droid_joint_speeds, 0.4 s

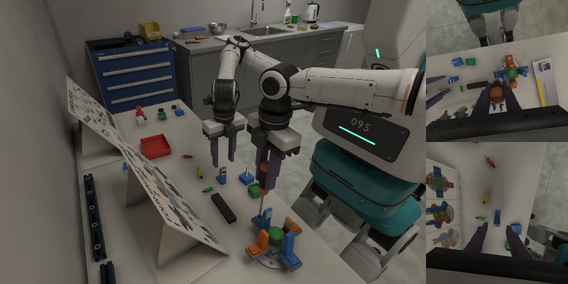R joints 130 60 -125 120 -73 82 145, 384 -275 112, 1 0 -100, -100 3 -1, 52. L joints 130 1 -108 82 -48 82 68, 400 -52 211, 0 1 -100, 6 100 1, 30. Torso joints 281. Base. Camera 726 263 636, -40 -71 -57, -86 50 -2

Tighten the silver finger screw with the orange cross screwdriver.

[0.00, 0.00, 0.00, 0.00, 0.00, 0.00, 0.00, 0.59, -0.25, 0.07, 0.31, 0.01, -0.32, 0.22, -2.05, 1.00, 0.000, 0.000, 0.000, 0.000]
